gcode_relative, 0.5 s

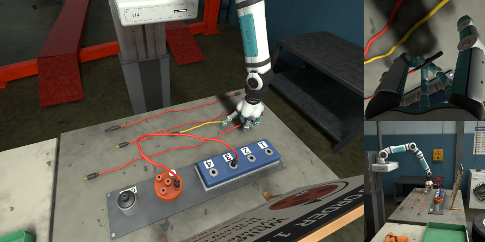R 553 307 37, 0 10 -99, 100 2 0, 9, tips 0 -12 144, 94 -31 142, 7 11 145, -7 11 145, -95 -31 142. Base. Camera 930 -163 637, -61 26 -75, 36 93 2

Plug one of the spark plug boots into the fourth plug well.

G91 G1 X13.6 Y-29.9 Z123.4 A-14.1 B-5.5 C20.2 S0.0
M100 (index) -2.1 0.6 1.3
M100 (ring) 0.1 -0.8 -1.2
M100 (little) 4.4 1.6 1.6
